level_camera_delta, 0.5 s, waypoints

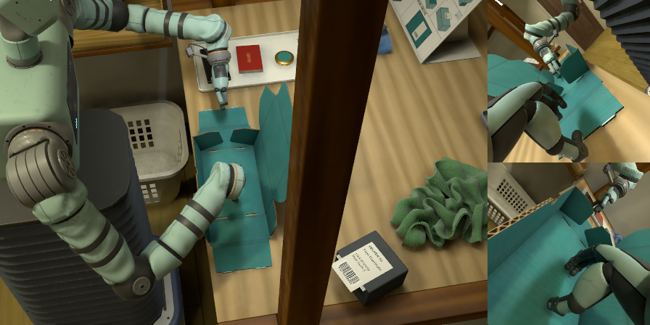R -35 1267 890, 17 99 1, 1 -1 100, 49, tips 13 8 104, 18 70 105, 3 70 105. L -79 1249 1164, 4 97 -22, -19 23 96, 27, tips 13 -12 91, 13 -66 91, 5 -37 62. Base. Camera 2082, -1 79 61, 100 1 0

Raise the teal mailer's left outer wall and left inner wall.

R501509500501500500485t502506500i500498500m500500500 L501517502500500500502t500501500i499499500m500500500 B500500500
